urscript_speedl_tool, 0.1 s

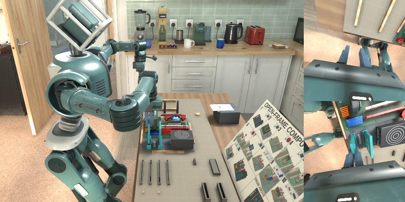R -14 549 945, -1 100 0, 100 1 -2, 6. L -67 520 1409, 0 100 0, -2 0 -100, 31. Base. Camera 683, 0 42 91, 100 0 0

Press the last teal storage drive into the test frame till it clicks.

speedl(in_tool([0.000, 0.000, 0.019, 0.00, 0.00, 0.00]), a=5) # right
rq_move(255) # right
speedl(in_tool([0.000, 0.000, 0.000, 0.00, 0.00, 0.00]), a=5) # left
rq_move(184) # left
set_base([0.000, 0.000, 0.00])
